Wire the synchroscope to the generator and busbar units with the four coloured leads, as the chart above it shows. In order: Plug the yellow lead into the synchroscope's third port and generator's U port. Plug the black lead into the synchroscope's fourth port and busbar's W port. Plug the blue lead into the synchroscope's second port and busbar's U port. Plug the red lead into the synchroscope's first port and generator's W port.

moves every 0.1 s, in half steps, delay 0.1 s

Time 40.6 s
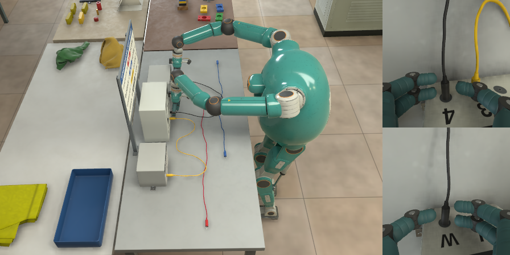C548 R472871686487597479508480402025t500478630i512519630m488520631e552803719 L471871617486598487493486401025t500521630i512479631m488479631e522814563

R549468527502528506500t500501500 L547466473508472511500e492498427
R550472528502532506500 L548470468509468513500e495502425
R551478530503534508500 L548476461509466513500e499508427
R549484531503534508500 L547482459511466512500e504512430
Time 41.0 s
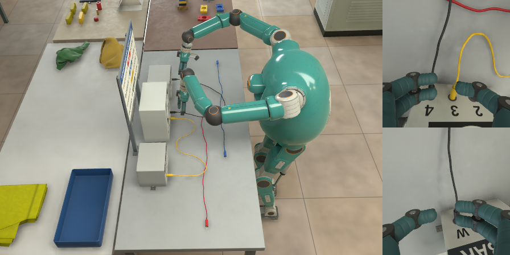C548 R483865692478596485487482403024t500479630i512520630m488520631e564797732 L482864610479597490517493402024t500521629i512480631m488480631e521815547

R548484532501534509500 L546484457513466511500
R548486532501536509500 L546488455513464511500
R548492532502536506500 L545492453511464509500e510494439
R546494533501538504500 L544494451510464507500e511486440
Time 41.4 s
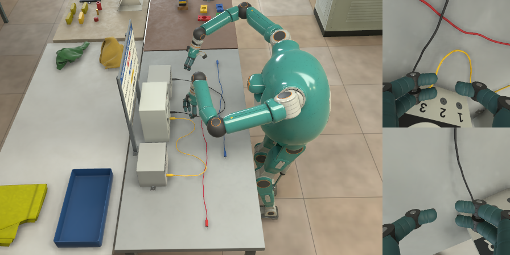C548 R493862699469595494463482409024t500479630i512520630m488520631e576792739 L492862600473596492541505409024t500521629i512480631m488480631e523816533

R547496535500538503500 L545494450509464506500e514488443
R547500535500538503500 L547500449508464504500e514484443
R547500535498538501500 L546502447510464503500e515486445
R547502535497538500500 L543502447508464501500e519494447
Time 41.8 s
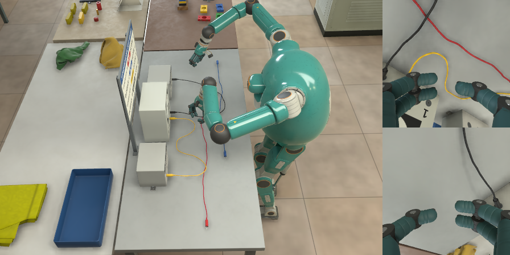C548 R503862707467594502439480423024t500479630i512520630m488520631e586789743 L502861589471595492564513424024t500521629i512480631m488480631e526813520

R547504535499538498500 L542504445506462498500e521486450
R546506536498538497500 L542504445506462498500e522480452
R546508536498538494500 L545508446506464495500e525492452
R546512536497538492500 L545512446505464494500e526504454
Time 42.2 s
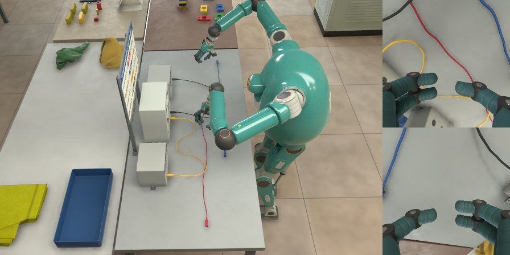C548 R513863716471595510419481444024t500479630i512520630m488520631e594786745 L512863577474596489582516445024t500521629i512480631m488480631e532811509

R543512536496536491500 L542514445504464492500e529504455
R543514536496536491500 L540516446503466490500
R543518536495536489500 L540518446502466489500
R543522536495536489500 L542522445500466490500
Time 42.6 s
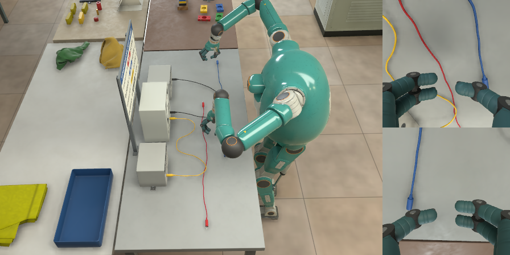C548 R522866723481597513406486469024t500479630i512520630m488520631e599785746 L521866566483598486594512469024t500521629i512480631m488480631e538811500

R543526536495534489500 L540526446501466492500
R541528532495532489500 L538530450501468492500
R537532530496528491500 L534534455501472492500
R531534527497522492500 L531536461503478493500
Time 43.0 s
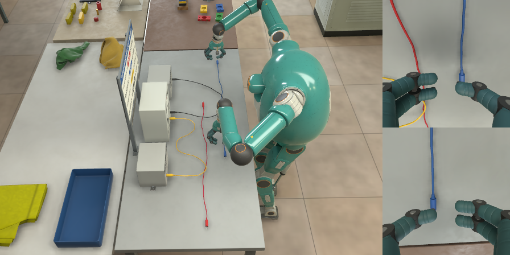C548 R531873731492599512401493493024t500479630i512520630m488520631e602785747 L530872555493599485600506492024t500521629i512480631m488480631e547812491

R524530520498514494500 L523530471502486496500
R517524513500508497500 L516524481500492497500
R507514507 L507514490
hold
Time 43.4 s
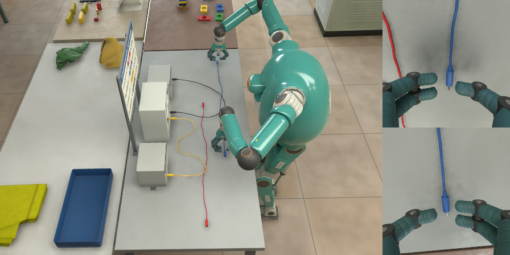C548 R535878734496599512400496500024t500479630i512520630m488520631e603786747 L534878550496599485600504500024t500521629i512480631m488480631e552813486

R500500500500500500500
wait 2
R499510498500498500500 L501510502
R496520498500496500500 L504520502500498503500
R496526498500496500500 L504524499
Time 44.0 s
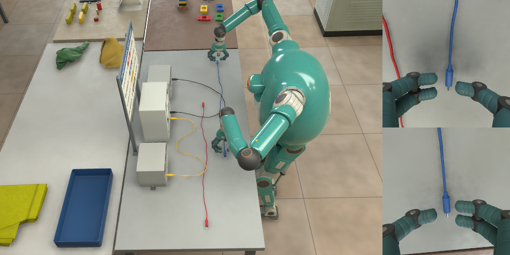C548 R535880734496599512400496499024t500479630i512520630m488520631e602787747 L534879550496599485600504499024t500521629i512480631m488480631e552814487

R499526498 L503524498
R502524499 L502524499
R500520500 L500520500
L500512500
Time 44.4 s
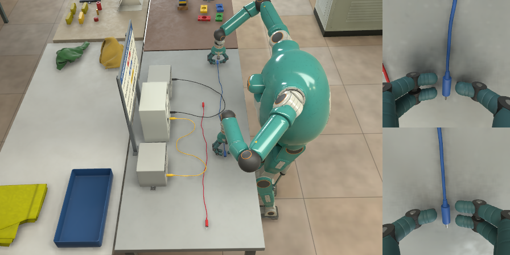C548 R535885733495599512400496498024t500479630i512520630m488520631e600790747 L534884550495599485600505500024t500521629i512480631m488480631e553817487

R500504500 L501506502
Ri500500501 Lt500500501i500499501
Lt500501501
Rt500504501i500497501m500495500 Lt500497501i500503501m500505499
R500504500i500496501 Lt500496501i500504501
